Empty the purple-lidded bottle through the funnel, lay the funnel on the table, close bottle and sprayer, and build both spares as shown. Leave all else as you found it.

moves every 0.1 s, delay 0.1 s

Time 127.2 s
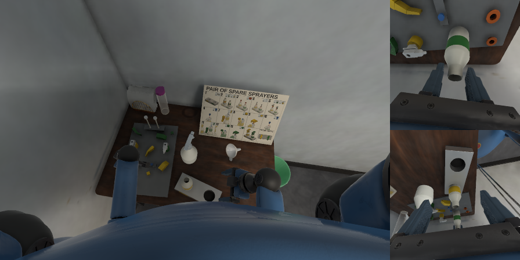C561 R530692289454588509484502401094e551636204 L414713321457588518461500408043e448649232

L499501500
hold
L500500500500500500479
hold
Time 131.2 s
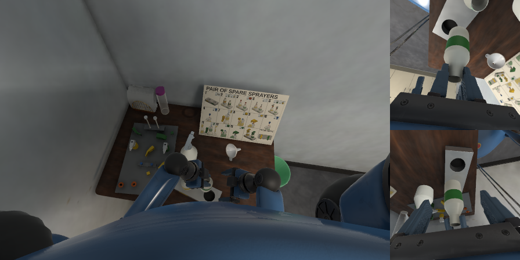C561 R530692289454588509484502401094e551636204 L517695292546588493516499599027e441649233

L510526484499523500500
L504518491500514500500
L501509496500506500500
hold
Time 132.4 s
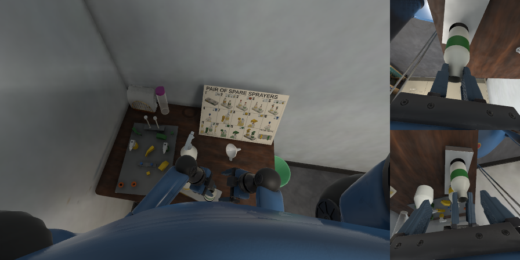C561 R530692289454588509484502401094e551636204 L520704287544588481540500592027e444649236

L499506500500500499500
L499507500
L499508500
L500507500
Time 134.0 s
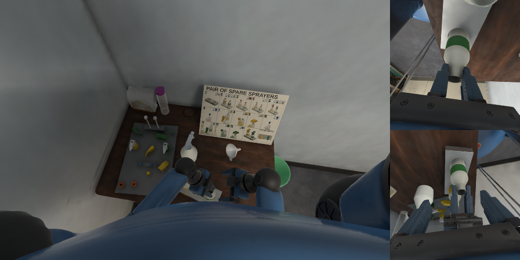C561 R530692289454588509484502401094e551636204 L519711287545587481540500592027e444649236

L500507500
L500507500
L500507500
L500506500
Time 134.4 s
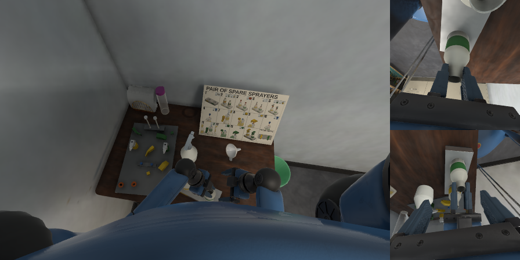C561 R530692289454588509484502401094e551636204 L519713287545587481540500592027e444649237

L500504500
L500502500500500500514
L500501500500500500510
hold
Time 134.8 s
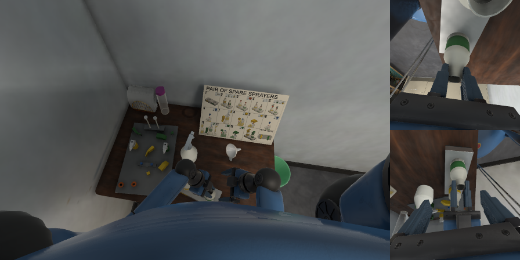C561 R530692289454588509484502401094e551636204 L519715288545587481540500592027e445649237

hold
hold
hold
hold
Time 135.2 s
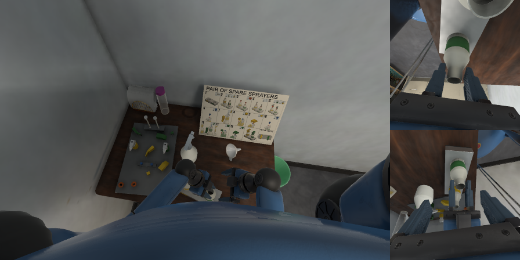C561 R530692289454588509484502401094e551636204 L519715287545587481540500592037e445649237

hold
hold
hold
hold
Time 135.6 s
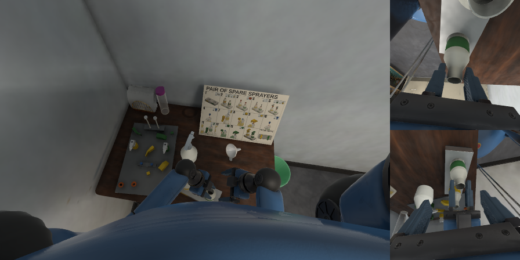C561 R530692289454588509484502401094e551636204 L519715287545587481540500592037e445649237

hold
L499499500
R499500500497503501500 L498497500
R498501500494508503500 L496493501
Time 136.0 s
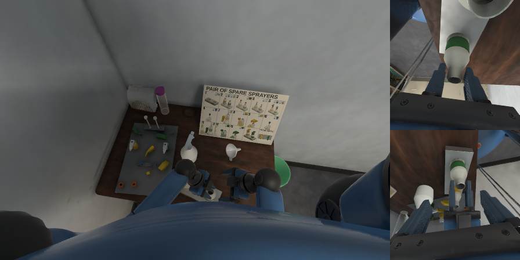C561 R530692289454588509483501401094e551636204 L519715287545587481540500592037e444649237

R496502501488515504500 L492486504
R494503502483521505500 L487478507500498501505
R493503503478525506500 L479470511500496502500
R492503504474528506500 L471466517500493504503
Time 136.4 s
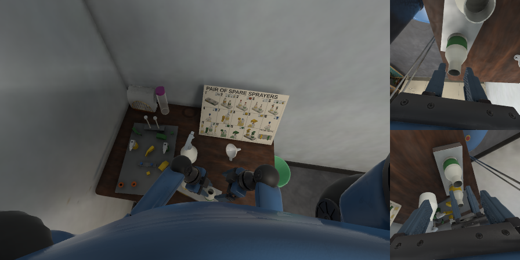C561 R527693290450587503460480411094e551637208 L514707290544588482538500593037e443649235

R492503505472529505500 L462470523500490506500
R493503505472529504500 L454477527500487508500
R493503506471529504500 L448490529500485510500
R493502506470528503500 L445503529500484511500
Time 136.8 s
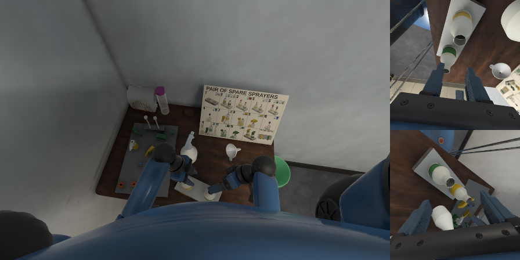C561 R524695292443581491431446452094e552642217 L496695300538592489522502598040e444649232

R493502507469527502500 L443515526500484511500
R493503508469527502500 L442524522500483512500
R493503509469527501500 L442530517500483512500
R493503509468525501500 L443533511500483511500
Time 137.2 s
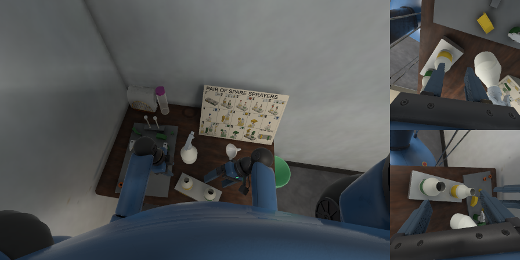C561 R521696295434572480425435513094e552645226 L472703310525597496496505600040e446649233

R492505510467524501500 L442534504500482510504
R492506510466523501500 L442533498500482510500
R491508511465522501500 L442531491500481509500
R491510511465520500500 L444529485500480508500
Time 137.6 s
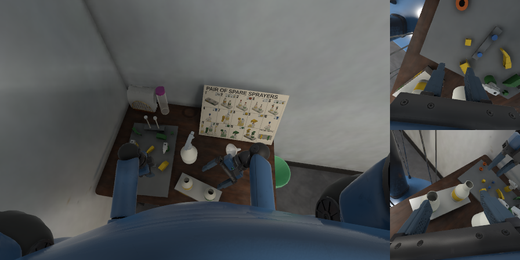C561 R517698300424559472440456567094e553648237 L447717311512599501469503595040e448649232

R491510510468516499500 L450524482499481508500
R492510509472513499500 L458519482498483507497
R494508507480509499500 L471513485499487505500
R496505504488505499500 L483509489499491504500
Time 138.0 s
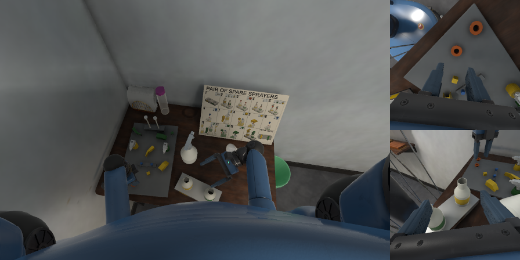C561 R514703304418545465458494591094e554649248 L427726303503600501445501583044e451648230

R498502501494503499500 L492504494499495503500
hold
R500500500 L500500500
hold
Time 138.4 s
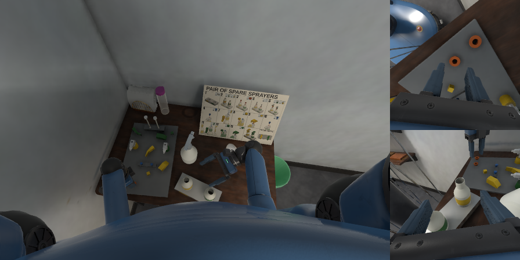C561 R513704305417543465462502592094e554649251 L424728301500600500440500580041e451648229

hold
hold
L500503500
L500506500
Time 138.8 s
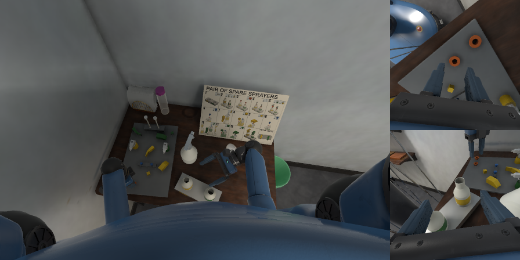C561 R513704305417543465462502592094e554649251 L424728301500600500440500580041e451648229

L499511500
L499515499501500499500
L500517499
L500518499
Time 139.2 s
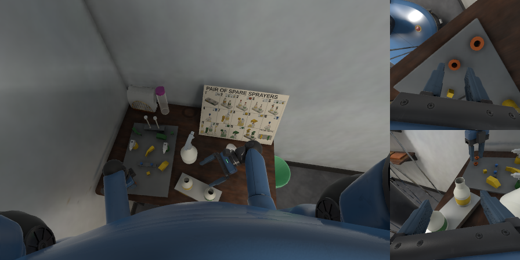C561 R513704305417543465462501592094e554649251 L423734301501600500440500580041e451648231

L500515500
L500511500
L500506500
L500503499
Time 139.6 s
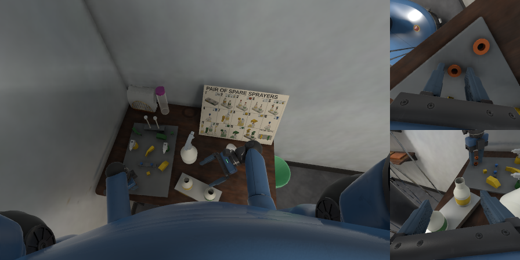C561 R513704305417543465462501592094e554649251 L423740301501600501440500580041e450649233

hold
L500500500
L500500500500500500481
hold
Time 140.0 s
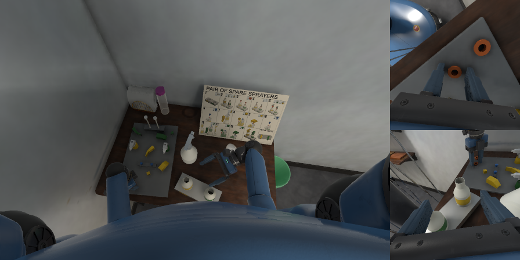C561 R513704305417543465462501592094e554649251 L423740301501600501440500580041e450649233

hold
hold
hold
hold
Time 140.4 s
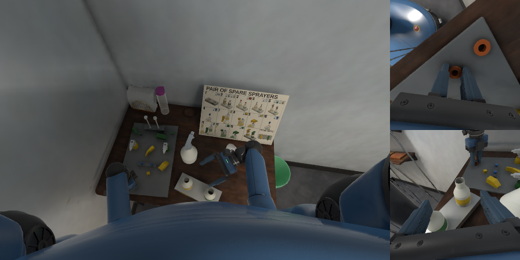C561 R513704305417543465462501592094e554649251 L423740301501600501440500580026e450649233

hold
L500500500500500500495
hold
hold
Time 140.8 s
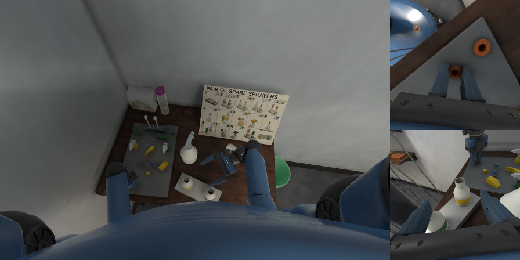C561 R513704305417543465462501592094e554649251 L423740301501600500440500580026e450649233

L500496500
L501492500
L505485501500501500500
L510478502500503500500
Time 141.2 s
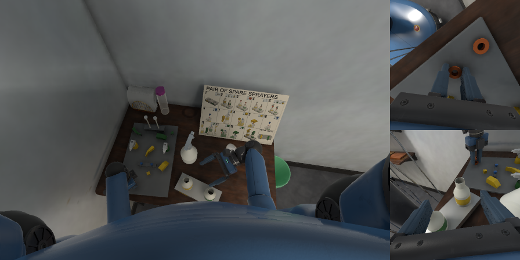C561 R513704305417543465462501592094e554649251 L424737301500600501440500580026e451649231

L519471503500506500500
L529468504500507500500
L540468504500508499500
L547469503499507499500
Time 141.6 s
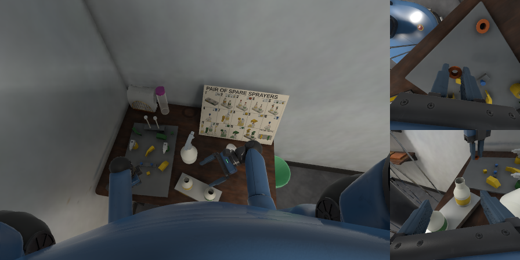C561 R513704305417543465462501592094e554649251 L434725303500600501447499585026e451648227

L550472502499506499500
L552476500500505499500
L553478498500504499500
L554480497500504499500
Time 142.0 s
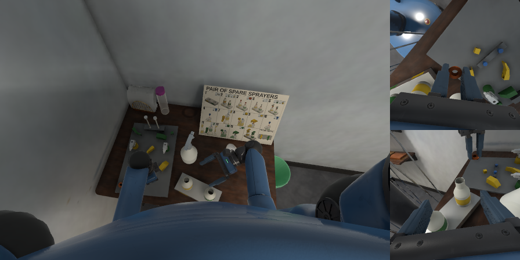C561 R513704305417543465462501592094e554649251 L456713303500600501455499589026e446648224

L555481496500504499500
L555483495499503499500
L551487494499503498500
L544491494499503499500
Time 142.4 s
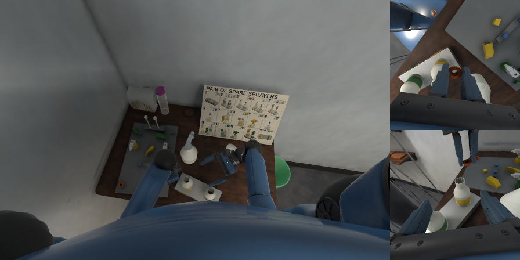C561 R513704305417543465462501592094e554649251 L479705302500600501460499591026e442648230

L532495496500503499500
L521497498500502499500
L510499498
hold
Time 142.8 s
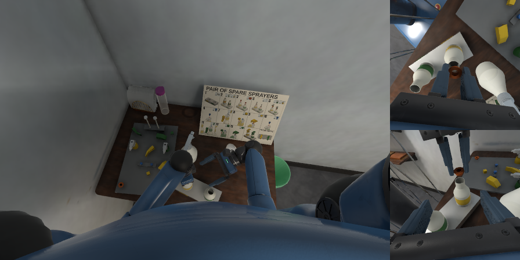C561 R513704305417543465462501592094e554649251 L491703300501600501463500593026e443649235

hold
hold
L500501500
L500502500
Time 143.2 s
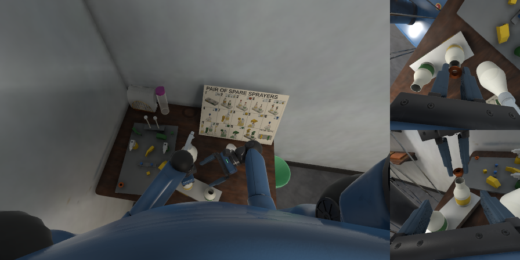C561 R513704305417543465462501592094e554649251 L491703300501600500463500593026e444649235

L500503500
L500505500
L500507500
L500508500
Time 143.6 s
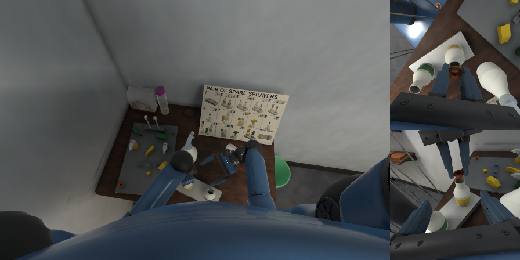C561 R513704305417543465462501592094e554649251 L491706300501600500463500593026e444649235

L500508500
L500507500
L500505499
L500504499
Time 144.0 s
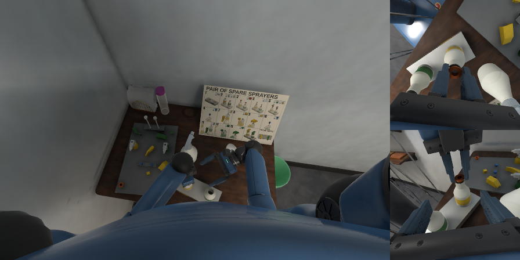C561 R513704305417543465462501592094e554649251 L491709300501600500463500593026e444649235

L500502500
hold
hold
hold
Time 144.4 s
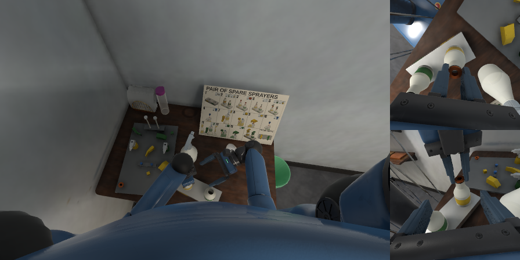C561 R513704305417543465462501592094e554649251 L491710300501600500463500593026e444649235

R506499503505499499500
R514498507511497497500 L500500500
R525497512518495493500 L500501500
R535495517526492490500
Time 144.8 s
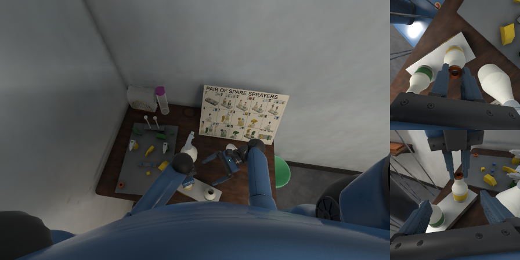C561 R517703307420550468459492591094e554649251 L491710300501600500463500593026e444649235

R544492523532488488500 L500501500
R550489527535485485500 L500501500499500500514
R554486530535483482500 L500500500499500500512
R555483530533481480500
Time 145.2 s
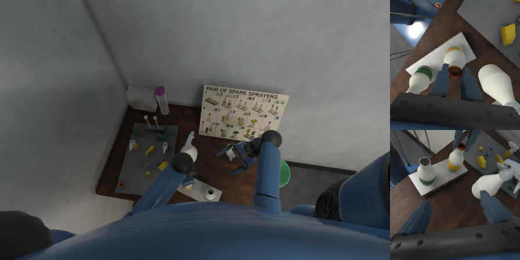C561 R537699318436576486439462569094e554649249 L491710300501600500463501593026e444649236

R555480530531479478500
R556478530529479476500
R558475530526478474500
R558473529524478472500
